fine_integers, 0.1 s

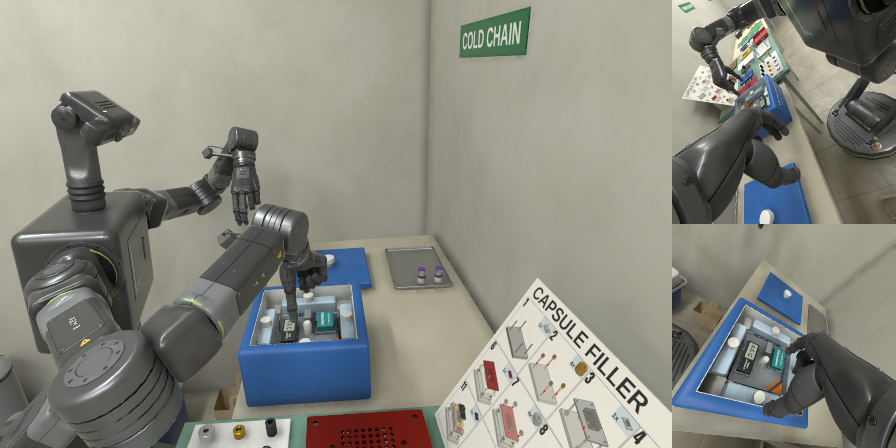R 413 -195 200, 1 0 -100, 40 92 0, 59, tips 15 -3 124, 15 97 125, 6 44 74, -10 39 65, -22 40 59. L 327 232 243, 0 0 -100, 13 99 0, 53, tips 15 -13 125, 24 -81 126, 6 -81 126, -10 -40 66, -22 -39 60. Base. Camera 337 -892 628, 21 91 -36, 97 -24 -6
41322,-19460,20047,6394,30649,36,5870,1508,-348,12439,1483,9654,12528,639,4390,7367,-995,3918,6454,-2175,3973,5920,32664,23162,24257,-2122,-31320,13,5330,1517,-1251,12484,2351,-8074,12556,587,-8087,12558,-983,-4019,6605,-2176,-3868,5973,0,0,0

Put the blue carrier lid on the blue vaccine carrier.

42782,-23537,23474,8171,30255,-27,5868,1514,-347,12442,1488,9649,12531,640,4398,7334,-995,4010,6538,-2081,3884,5988,37489,23645,21588,130,-31460,-33,5359,1528,-1273,12481,2349,-8096,12557,584,-8096,12554,-993,-4049,6544,-2157,-3861,5974,-10,-14,4
